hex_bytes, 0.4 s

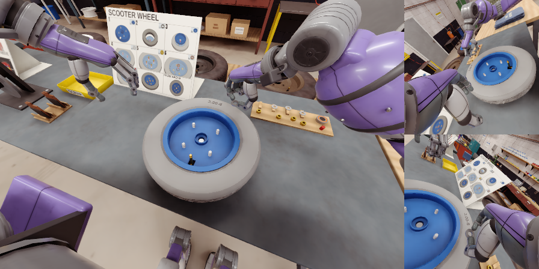R 101 272 307, 0 100 1, -54 -1 84, 8, tips 17 30 107, 18 63 108, 6 44 65, -10 42 58. L -213 214 280, 0 100 0, -93 0 -36, 60, tips 15 -9 124, 21 -85 125, 4 -84 125, -12 -85 122. Base. Head 19 55. Camera 411, 0 81 58, 100 0 0

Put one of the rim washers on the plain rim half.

AE079599C8087ED691FFF8008008008008008008008008008008008008008008008008008005F6800800800800800800800800800800800800800800800800800
